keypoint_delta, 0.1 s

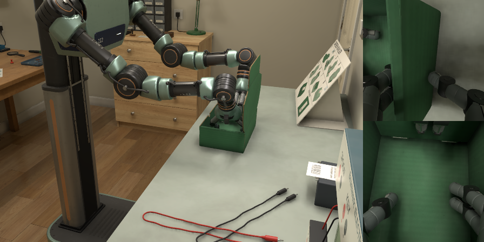R 180 579 1215, 18 86 47, 97 -7 -24, 70, tips 0 -44 145, 12 42 146, -12 44 146. L 223 568 1327, -17 87 -47, 30 50 81, 20, tips 0 15 143, 12 -22 147, -12 -22 148. Base. Camera 601, 0 41 91, 100 0 0

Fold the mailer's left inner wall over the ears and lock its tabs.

R498513499504501498496501500t500502500i500500500m500498500 L501500496499501504502508510t500499499i500501499m500501499 B500500500
